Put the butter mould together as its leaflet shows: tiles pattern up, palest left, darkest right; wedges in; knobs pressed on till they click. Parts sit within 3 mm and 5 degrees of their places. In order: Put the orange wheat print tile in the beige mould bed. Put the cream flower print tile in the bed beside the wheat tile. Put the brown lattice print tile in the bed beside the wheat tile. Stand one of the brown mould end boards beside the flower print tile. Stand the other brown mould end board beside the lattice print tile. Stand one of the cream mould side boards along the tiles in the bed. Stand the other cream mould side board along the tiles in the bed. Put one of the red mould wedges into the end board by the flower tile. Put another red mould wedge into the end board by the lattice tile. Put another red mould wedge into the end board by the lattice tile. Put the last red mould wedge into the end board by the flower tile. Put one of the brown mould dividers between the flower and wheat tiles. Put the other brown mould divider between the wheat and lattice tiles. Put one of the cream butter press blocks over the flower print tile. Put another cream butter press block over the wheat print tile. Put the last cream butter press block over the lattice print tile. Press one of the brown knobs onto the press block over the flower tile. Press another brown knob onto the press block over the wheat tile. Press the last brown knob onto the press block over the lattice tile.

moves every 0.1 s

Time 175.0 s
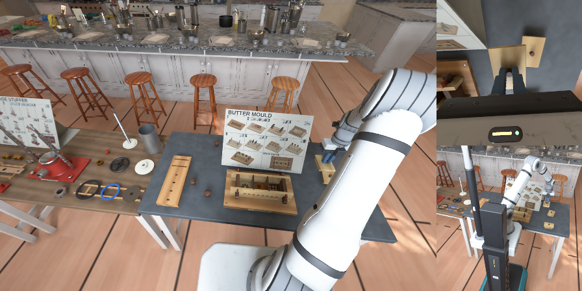C546 R621655375500600500600500491011e577537315

R446497489
R447498490500501501500
R447499490
R447500489
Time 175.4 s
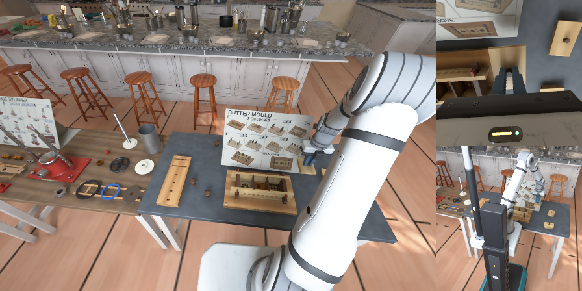C546 R595654370500600500599500490011e565530311

R446500489
R446499489
R445499490
R445500489
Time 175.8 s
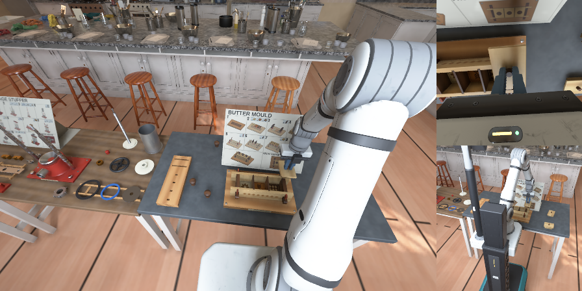C546 R572654365500600499599500490011e554525307

R446500489500501500500
R446499489
R445500490
R446501490
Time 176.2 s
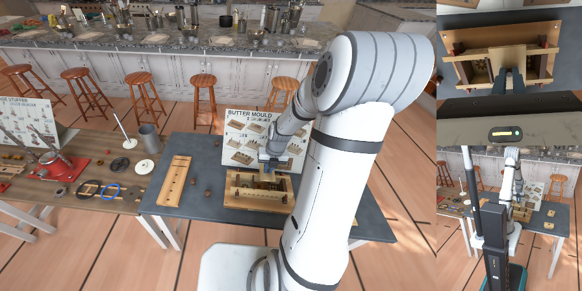C546 R548654360501600500599499489011e543522304

R451504491
R458506492
R472509495
R485511498
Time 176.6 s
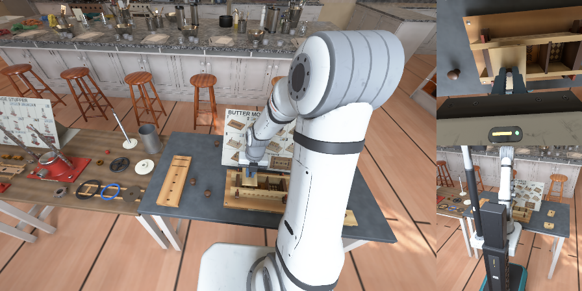C546 R531657356501600499599499489011e536522304

R495508500
hold
R500499500
hold
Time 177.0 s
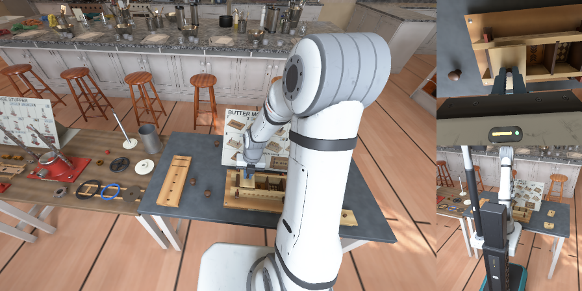C546 R530659356500600499599500489011e535523305

hold
hold
hold
R500499501
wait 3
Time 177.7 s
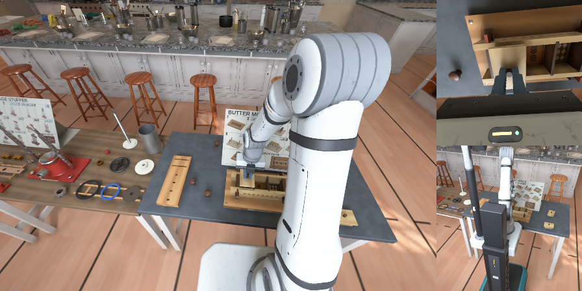C546 R530659356500600499599500489011e535523305

R500504500
R500509500500501501500
R500511500
R500510499
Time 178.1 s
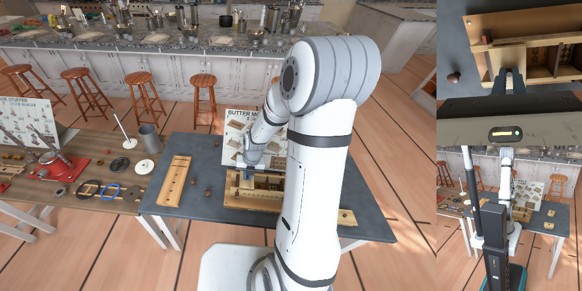C546 R529662356499600499599500488011e535524308

R500508499
R500507500
hold
R500501500
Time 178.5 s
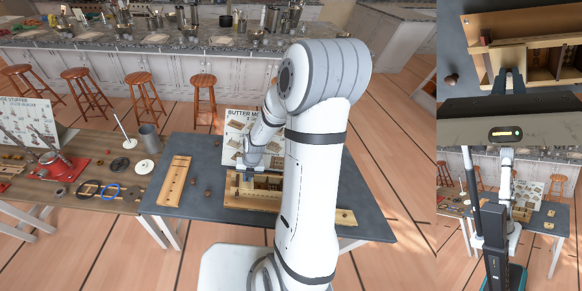C546 R530665356499600499599500488011e534525310

hold
hold
R500500500500500500510
hold
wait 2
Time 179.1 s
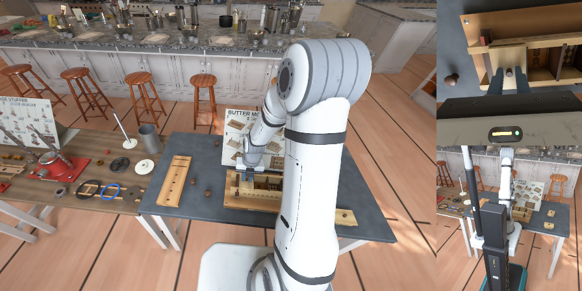C546 R530665356499600499599500488021e534525311

hold
hold
R501490500
R504482500500500500509
R520481502
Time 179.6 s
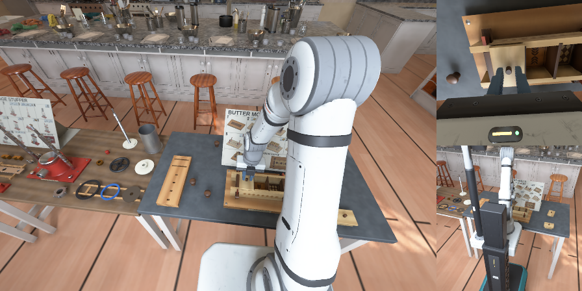C546 R530661356499600499599500488021e535524307

R538486506500501500500
R549492508500502500500
R553497507500502499500
R555499507500502499500
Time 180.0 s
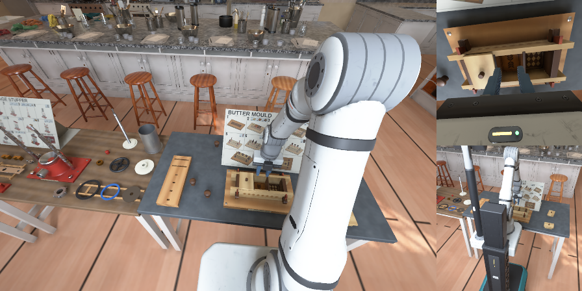C546 R549657359499600500599501486030e544523306

R556500508
R557501508499502500500
R556500508500503499500
R556500508500502499500
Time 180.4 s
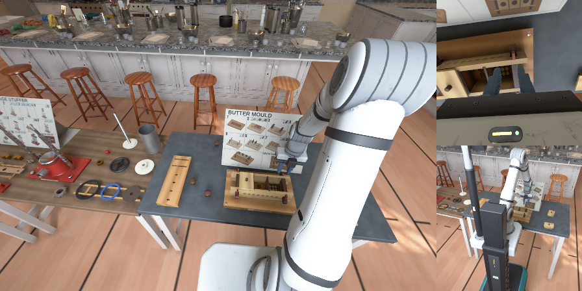C546 R573657363499600499598501483030e555525308

R555500508500502499500
R555501508
R556500509500502499500
R557500508500502500500
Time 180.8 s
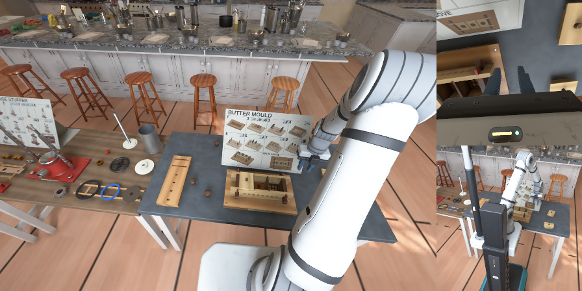C546 R597657367499600499598501480030e567530311

R556500508500502500500
R555501508500502499500
R554502508500502499500
R553509508500502499500
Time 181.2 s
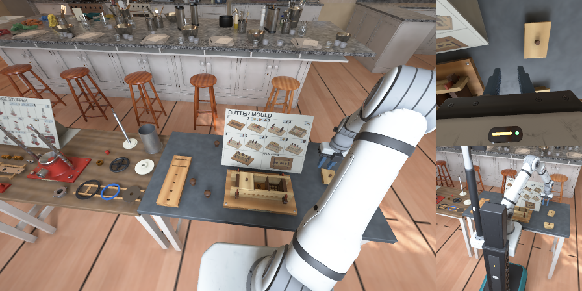C546 R621658370499600499597501478030e580538314

R550519507500502499500
R536530505
R522535504501501499500
R509530502
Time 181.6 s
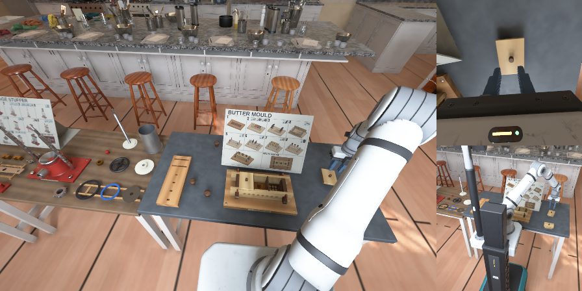C546 R637669373499600500597501475030e591550319

R503521501
R500511500500500500500
hold
hold
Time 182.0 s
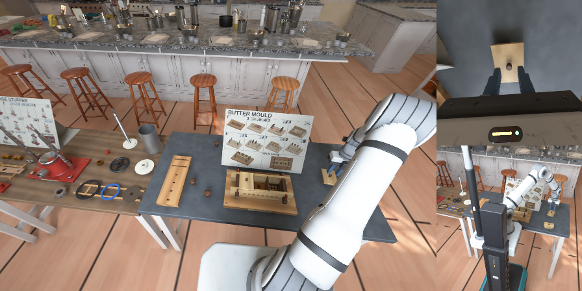C546 R637675373499600500597501475030e593553321

hold
hold
R500506500
R500513500
R500516500
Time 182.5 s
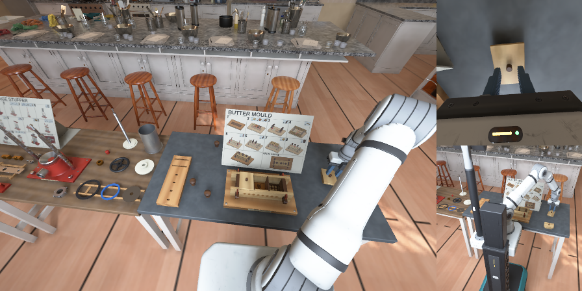C546 R637677373499600500597501475030e594555322

R500514500
R500507500
hold
hold
R500500500500500500470
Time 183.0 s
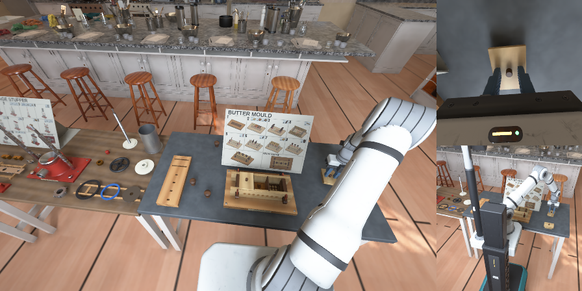C546 R637681373499600500597501475030e594557323

hold
hold
hold
hold
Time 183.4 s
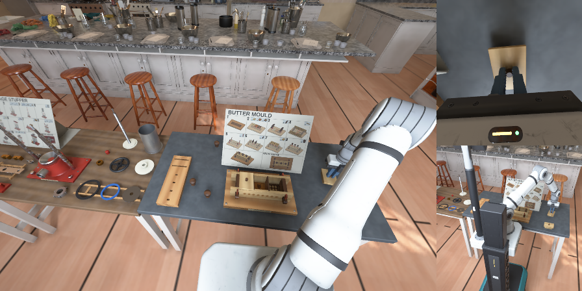C546 R638681373499600500597501475012e594557323

hold
hold
hold
R499490500
R498479499
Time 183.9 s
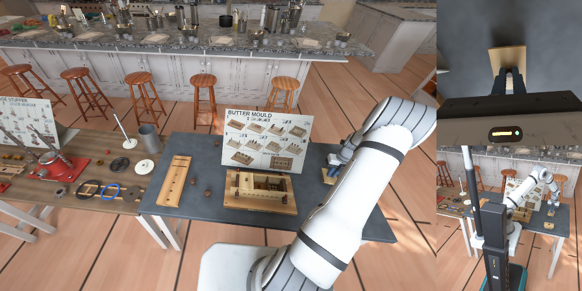C546 R637680373499600500597501475011e594556322

R492465498
R483458496500499500500
R471460494
R460467492500498500500
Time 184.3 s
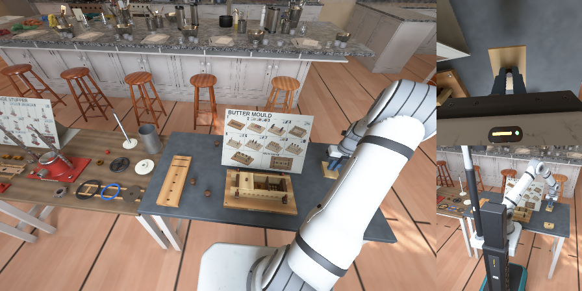C546 R628663371500600500597500476011e586544317

R454476491
R450483491500498501500
R448489491499498501500
R447491490499498500500
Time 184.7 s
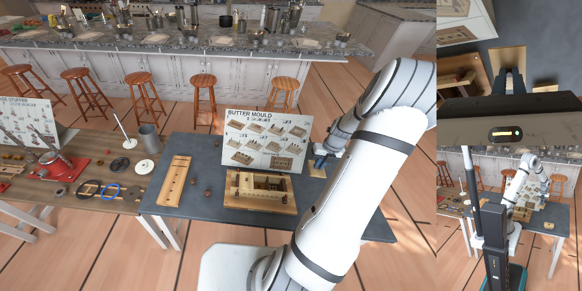C546 R607656367500600500598500479011e573533311

R447494490500498500500
R447497489500497501500
R448499490
R447499490500498501500
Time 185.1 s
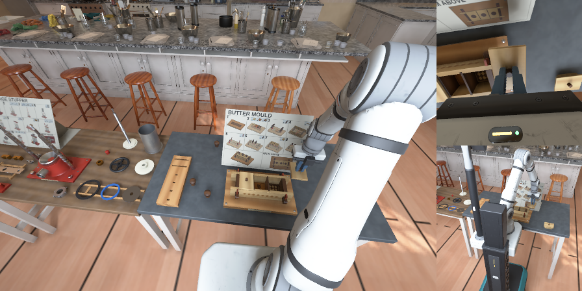C546 R584655362500600500598500482011e561526307

R446499490500498500500
R446500490500498500500
R447500490500498501500
R449501490500498501500
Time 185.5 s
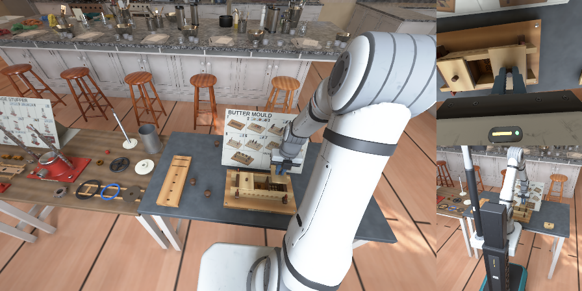C546 R564655358500600500599500485011e550522303

R453503491500498501500
R460507492500498501500
R474510495
R487511498
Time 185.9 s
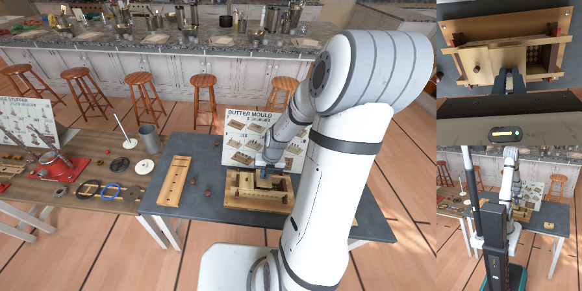C546 R547658355500600500599500487011e543521303

R496508500
hold
R500499500500499500500
hold
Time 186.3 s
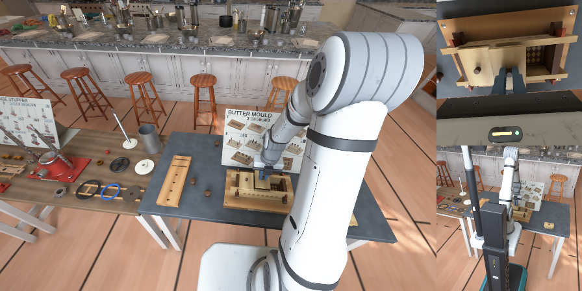C546 R546659355499600500599500488011e543522305

R500500500
R500504500
R499508499
R499509499
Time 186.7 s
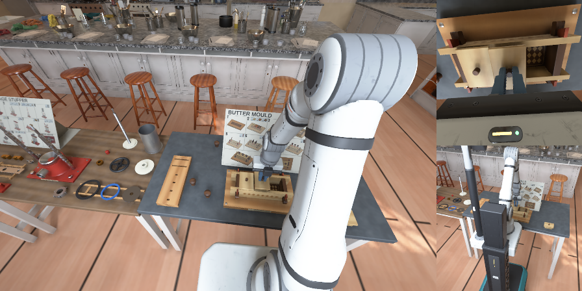C546 R546661355500600499599500488011e543523306

R500509500
R500508500
R500507500
hold
